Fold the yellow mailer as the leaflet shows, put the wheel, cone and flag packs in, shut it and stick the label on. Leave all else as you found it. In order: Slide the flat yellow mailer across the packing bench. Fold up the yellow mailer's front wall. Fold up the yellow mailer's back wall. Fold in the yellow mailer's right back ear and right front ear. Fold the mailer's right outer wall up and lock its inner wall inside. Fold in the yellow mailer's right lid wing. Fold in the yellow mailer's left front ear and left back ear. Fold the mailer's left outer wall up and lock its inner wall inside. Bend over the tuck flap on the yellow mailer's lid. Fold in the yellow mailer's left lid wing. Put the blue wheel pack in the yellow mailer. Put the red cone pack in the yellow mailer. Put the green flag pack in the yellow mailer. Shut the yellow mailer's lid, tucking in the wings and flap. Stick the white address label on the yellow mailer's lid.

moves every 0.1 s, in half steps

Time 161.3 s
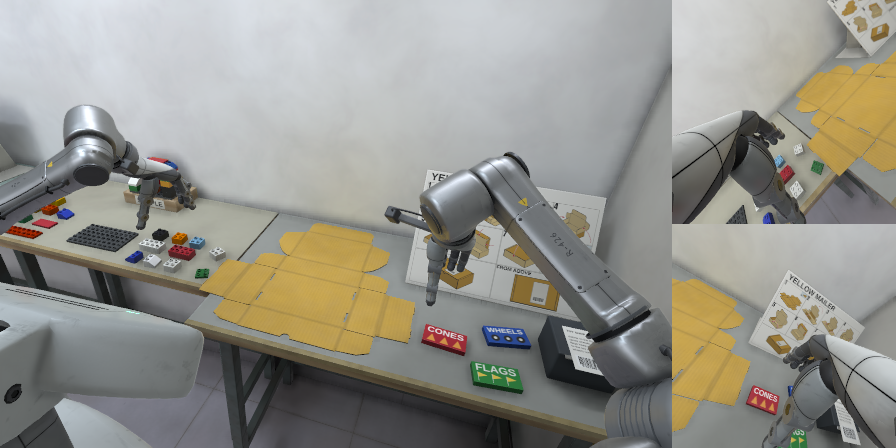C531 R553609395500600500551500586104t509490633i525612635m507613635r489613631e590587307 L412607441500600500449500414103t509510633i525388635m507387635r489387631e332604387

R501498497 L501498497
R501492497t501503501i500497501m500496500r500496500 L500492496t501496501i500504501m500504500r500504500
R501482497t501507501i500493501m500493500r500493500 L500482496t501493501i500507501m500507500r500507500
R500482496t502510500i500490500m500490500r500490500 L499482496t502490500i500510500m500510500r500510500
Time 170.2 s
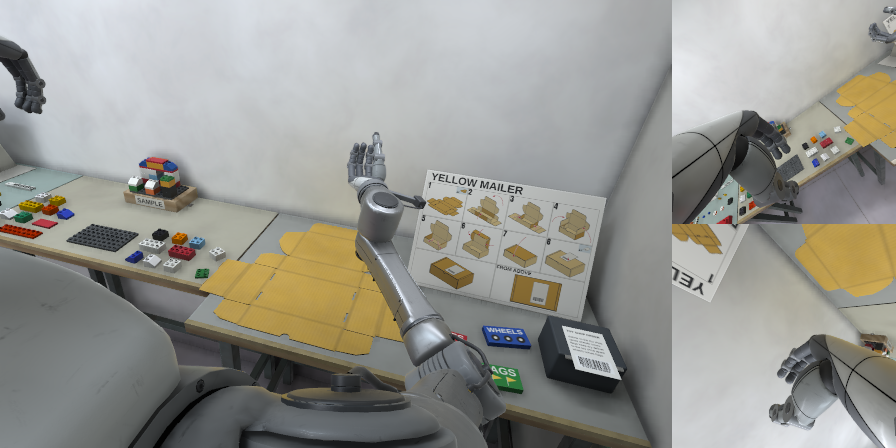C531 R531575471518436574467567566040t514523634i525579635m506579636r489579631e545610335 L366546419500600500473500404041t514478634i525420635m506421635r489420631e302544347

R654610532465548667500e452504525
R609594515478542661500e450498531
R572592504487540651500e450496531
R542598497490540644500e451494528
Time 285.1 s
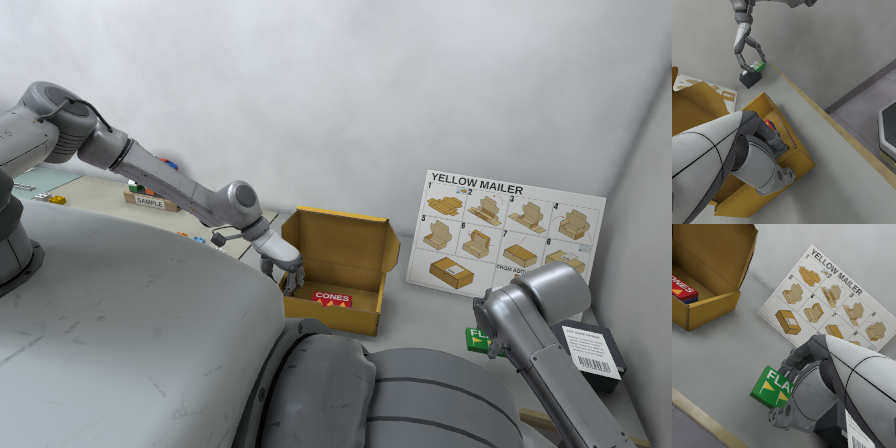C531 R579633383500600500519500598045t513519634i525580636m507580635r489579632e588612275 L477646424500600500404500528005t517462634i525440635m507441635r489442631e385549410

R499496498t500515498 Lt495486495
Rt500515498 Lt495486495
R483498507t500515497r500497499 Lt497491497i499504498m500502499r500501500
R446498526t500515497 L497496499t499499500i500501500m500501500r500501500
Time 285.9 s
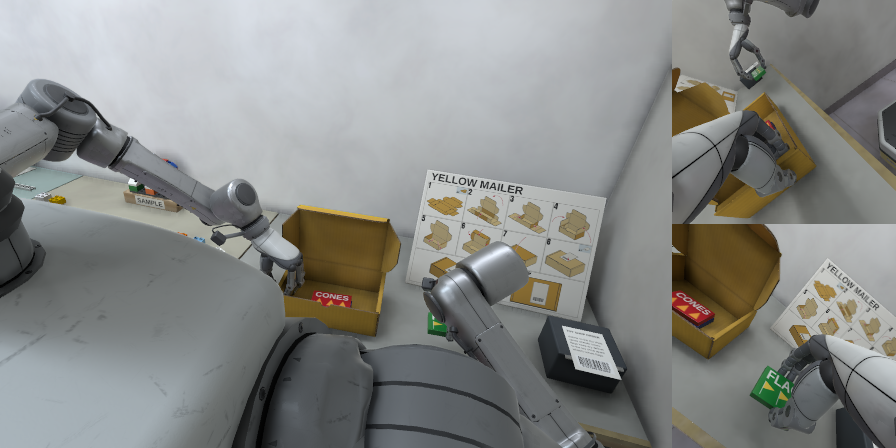C531 R560633393500600500520500598045t513518634i525580636m507580635r489579631e582618292 L477644424500600500404500528009t516464634i525438636m507439636r489441631e385547410

R401498548t500515498 L489412489500494500500t499504500i500496500m500496500r500496500
R401496548t500515498r500497499 L463432493498480501500t499508500i500492500m500490500r500490500
R401496548502502499500t500515498 L439466498494468500500t499509500i500489500m500488500r500487500
R399496550t500515497 L429482504494464500500t499505500
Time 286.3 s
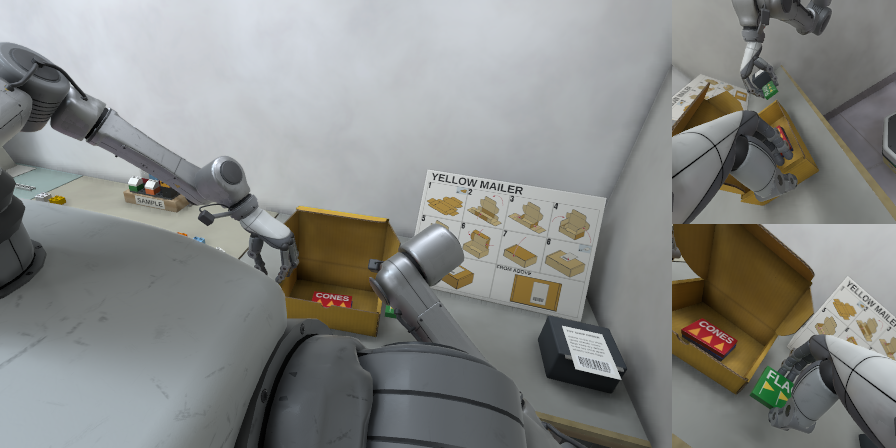C531 R542633402500600500520500598045t513518634i525580636m507580635r489579631e571622309 L472631422500600499402500519020t515469634i525433635m507432636r489434631e377535407

R399498550t500515497 L434484507494464500500m500496500
R402498551t500515497r500498500 L447482508491464499500r500498500
R406500552t500515498 L461484511491464499500
R406504552t500515498 L476484516491464499500
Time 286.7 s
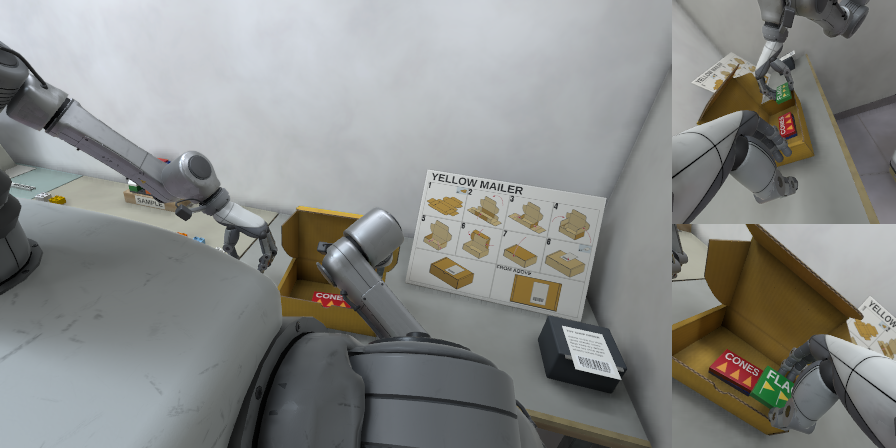C531 R520633415500600500521500598045t513519634i525580636m507580635r489580631e558624326 L459627425502600493401501490030t515473634i525426635m507426636r489426631e366529403

R415518551t499515498 L488486520490464497500
R431542549t499515498 L493486520492464497500
R453558540t499515498r500497499 L494484522492464497500
R478554520t499515498 L493484520492464497500
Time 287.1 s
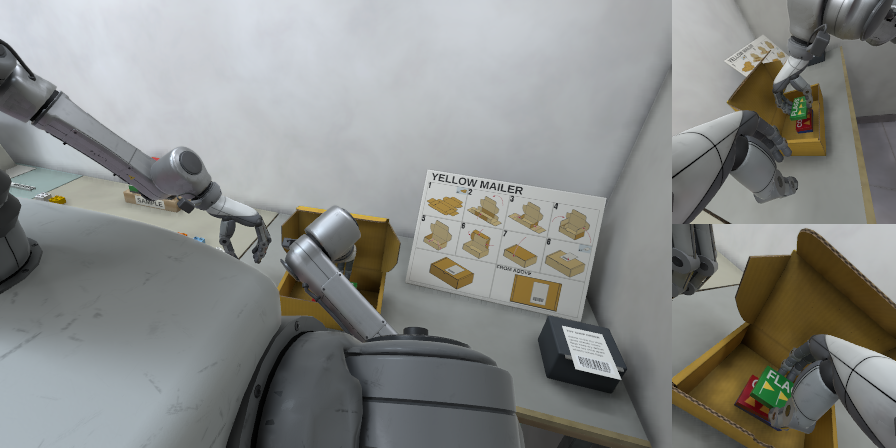C531 R505640425501600499521500598045t513518634i525580636m507580635r489580631e546624334 L457625429506599487407501464030t515473634i525426635m507426636r489426631e365525402

R497538503t499515497 L495484519490464497500
R505518496t499515497r500498500 L497484520490464497500
Rt499515497e506498500 L507480529490464497500
Rt499515498 L525476546490464495500
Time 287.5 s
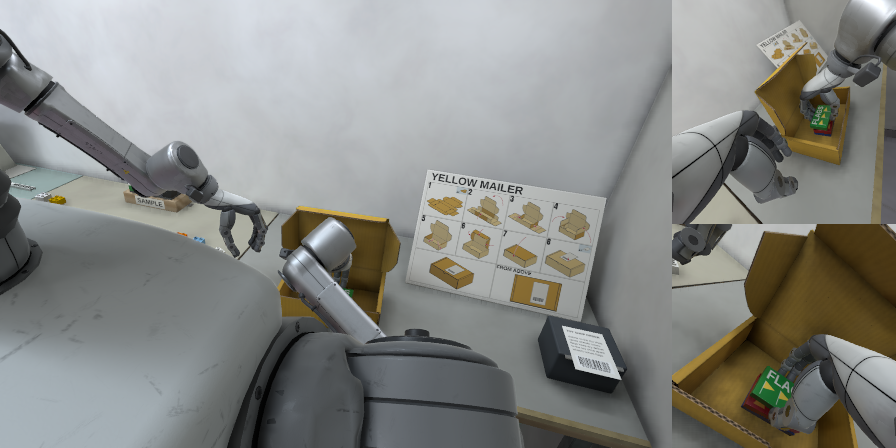C531 R504645426500600500521500598045t513519634i525580636m507580635r489580631e546626333 L456622434513598482419500441030t515473634i525426635m507426636r489426631e366520401

Rt499515498 L541470561489466494500
Rt499515498 L549466565488466492500
Rt499515497 L551466564489466494500
Rt499515497 L549466565489464494500
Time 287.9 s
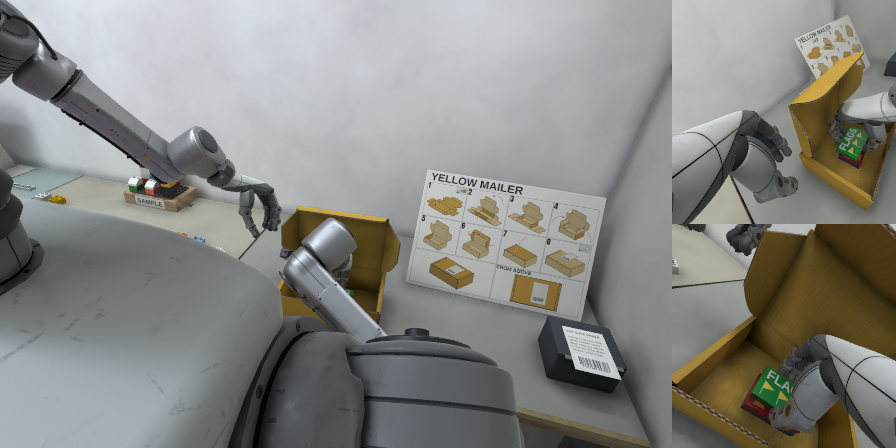C531 R504645426500600500521500598045t513519634i525580636m507580635r489580632e546626333 L464616446521595478434497425030t515473634i525426635m507426636r489426631e377516403

Rt499515497 L543468554491470493500
Rt499515498i499492498 L524482529
Rt499515498
Rt499515498 L501498497502498499500
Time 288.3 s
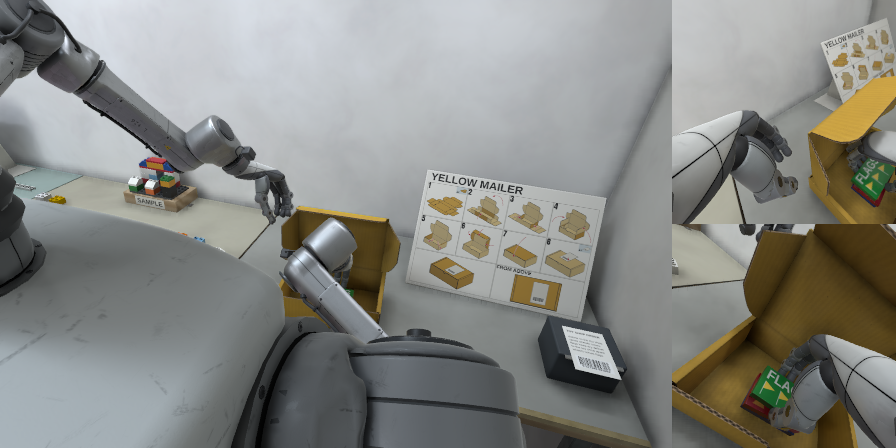C531 R504645426500600500521500598045t513518634i525580635m507580635r489580632e546626333 L472612455528593476446495416030t515473634i525426635m507426636r489426631e384514404

R499498498t499515498
Rt499515498
Rt499515498
Rt499515498
R501498497t499515497i499493499
Rt499515497 L502500495
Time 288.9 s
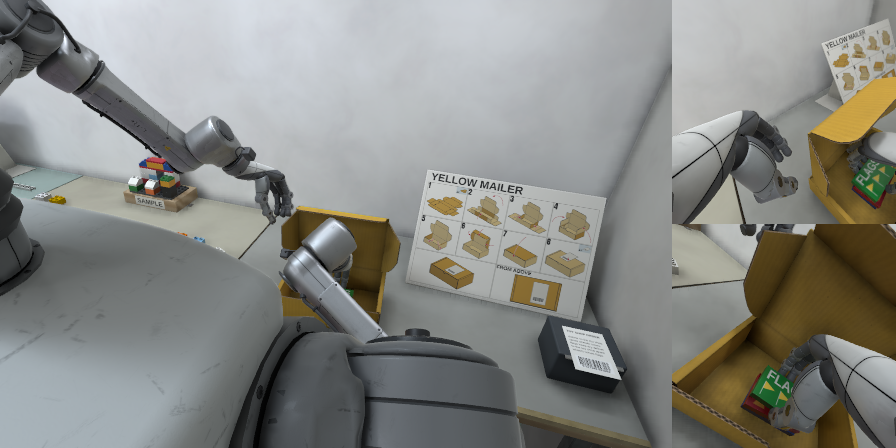C531 R504645426500600500521500598045t513518634i525580635m507580635r489580632e546626333 L472612455529593477447495415030t515473634i525426635m507426636r489426631e384514404

R503498497t499515497
Rt499515498 L501498497
Rt498515498
Rt499513498i500493499
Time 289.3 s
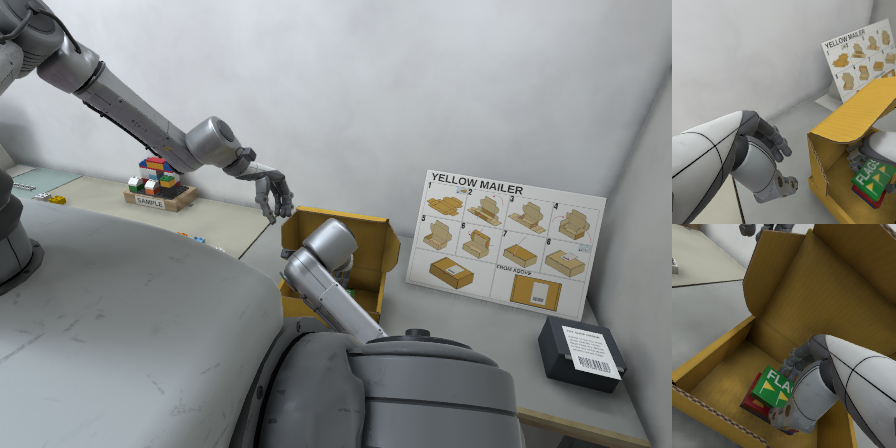C531 R505645426500600500521500598045t513519634i525580635m507580635r489580632e547626332 L472612455529593477447495415030t515473634i525426635m507426636r489426631e384514404

R502498499t499505500i500497500m500499500r500499500
R504496499t500500499i500501500m500501500r500501500
R504494499t500499500
R503490497i500501500m500501500r500501500
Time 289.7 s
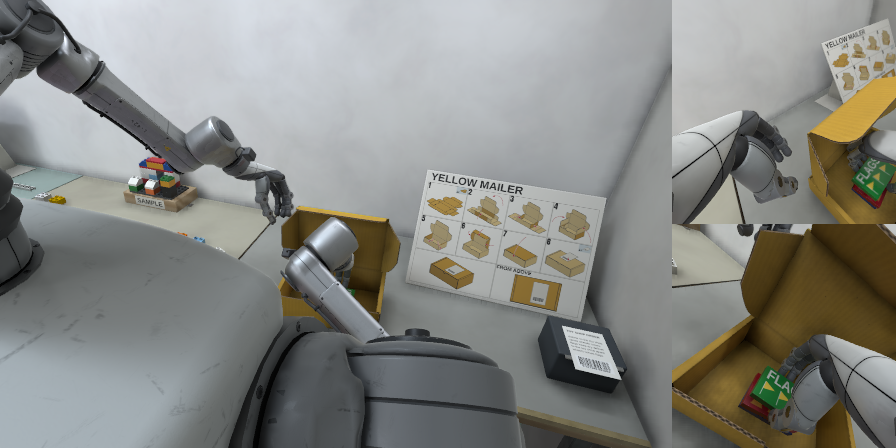C531 R505645426500600500521500598049t513517634i525581635m507581635r489581632e547626332 L472612455529593477447495415030t515473634i525426635m507426636r489426631e384514404

R509466484t500499500i500501500m500501500r500501500
R516436470t500499500i500502500m500502500r500503500
R539434457t499495500i500506500m500507500r500507500
R563452447t499493500i500509500m500509500r500511500
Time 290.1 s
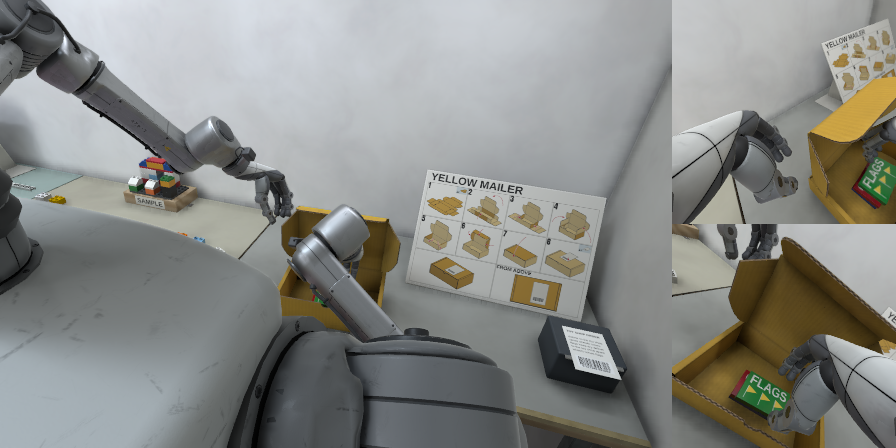C531 R510634420500600501521499598056t512513634i525586636m507586635r489586632e550624332 L472612455529593477447495415030t515473634i525426635m507426636r489426631e384514404

R581476444t499495500e559496453
R588488446m500504500e564496445
R591490451499498503500r500501500e565492440
R592486460498496505500
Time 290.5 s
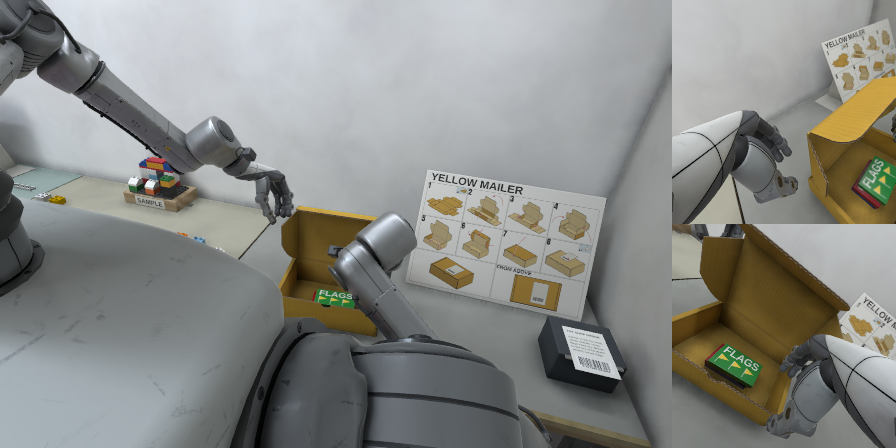C531 R528632410499600501520500598066t512510634i525591636m507591635r489593632e563624320 L472612455529593477447495415030t515473634i525426635m507426636r489426631e384514404

R593476479500488511500
R594466498501480519500
R594458510501476525500
R593456513501476525500
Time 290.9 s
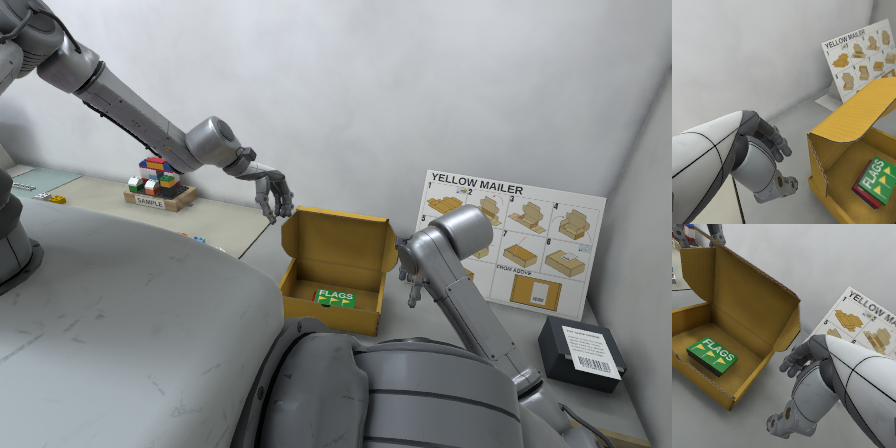C531 R545626409487599500508501600066t512510634i525591636m507592635r489592632e576618310 L472612455529593477447495415030t515473634i525426635m507426636r489426631e384514404

R563468507503484518500
R527484502
hold
hold
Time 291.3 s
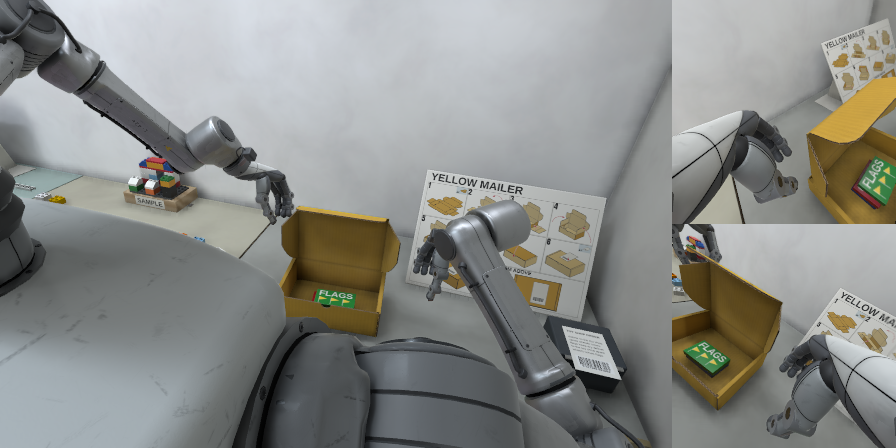C531 R553622410479598500500500600066t512510634i525591636m507592635r489592632e581614308 L472612455528593477447495415030t515473634i525426635m507426636r489426631e384514404

hold
hold
hold
R497498497
hold
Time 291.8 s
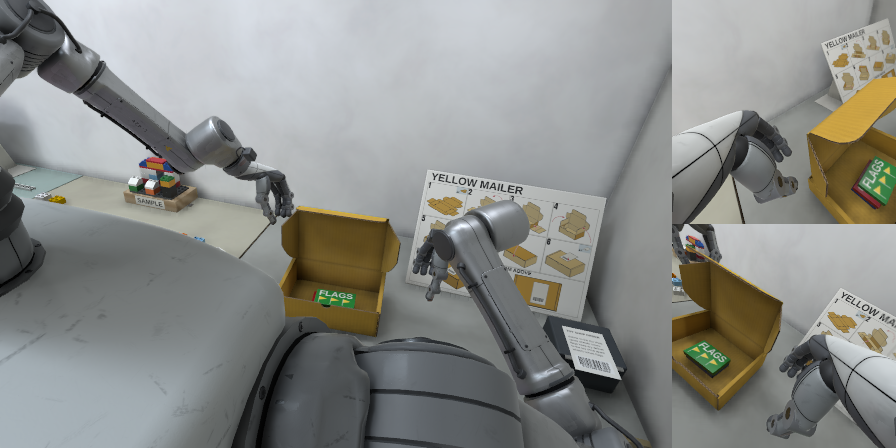C531 R552622410479598500501500600066t512510634i525591636m507592635r489592632e580614308 L472612455529593477447495415030t515473634i525426635m507426636r489426631e384514404

hold
hold
R495490521499496503500t500503500i500497500m500497500r500497500 L499498496501500502500
R492482544498492507500t501506500i500494500m500494500r500494500 L497498497
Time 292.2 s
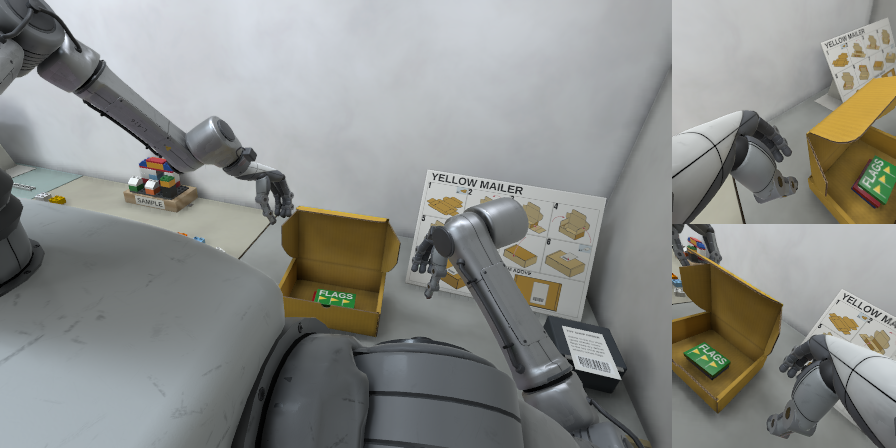C531 R552621413478598499499501600063t512511634i525590636m507590635r489591632e580613310 L472612454528593477447495415030t515473634i525426635m507426636r489426631e384514404

R490478556497492510500t502509500i500491500m500491500r500491500
R489478554497492508500t502511500i500490500m500489500r500490500
R489476554497492508500t502510500i500489500m500489500r500489500
R491476553498492507500t501509500i500495500m500495500r500494500
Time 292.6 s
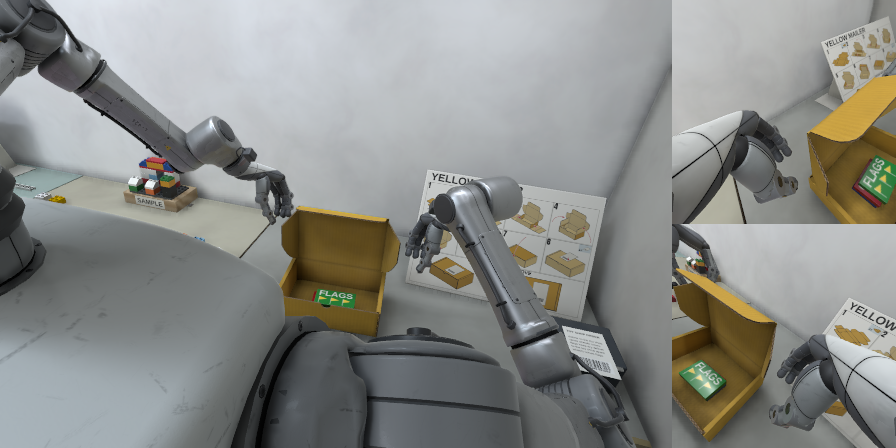C531 R550617425472596495492503600038t514523634i525577636m507577635r489578632e579608322 L472612455528593477447495415030t515473634i525426635m507426636r489426631e385514404

R491478553499494509500t500502500i500495500m500495500r500494500
R491478553499494509500t500502500
R491478553497492508500t500502500m500499500
R487478550498492507500t501512498i499493499m500497499 L500498496
